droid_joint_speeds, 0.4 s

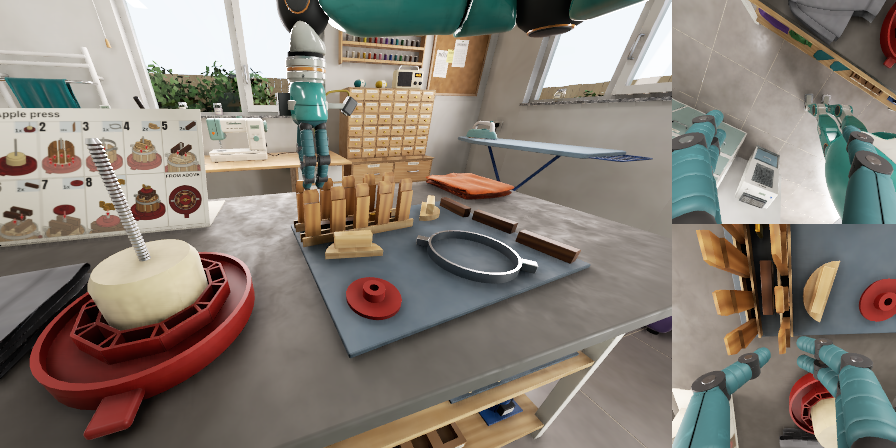R joints 79 68 -65 91 89 -88 -118, 512 -302 969, 5 -2 -100, -93 37 -6, 29, tips 0 -24 145, 12 22 147, -12 22 147. L joints 98 112 -58 120 -58 108 -52, 275 392 1181, 0 0 -100, 0 -100 0, 126, tips 0 75 145, 12 -74 147, -12 -74 147. Torso joints 484. Base. Head -42 26. Camera 176 -62 1071, 67 -61 -44, -67 -74 0

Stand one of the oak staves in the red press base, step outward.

[-0.12, -0.04, -0.03, 0.00, -0.09, 0.12, 0.01, 0.89, 0.000, 0.014, 0.000, 0.000, -0.015, -0.001, 0.000, -0.015, -0.001, 0.00, 0.00, 0.00, 0.00, 0.00, 0.00, 0.00, 0.00, 0.000, 0.000, 0.000, 0.000, 0.000, 0.000, 0.000, 0.000, 0.000, 0.000, 0.000, 0.000, 0.000, 0.00, 0.00]
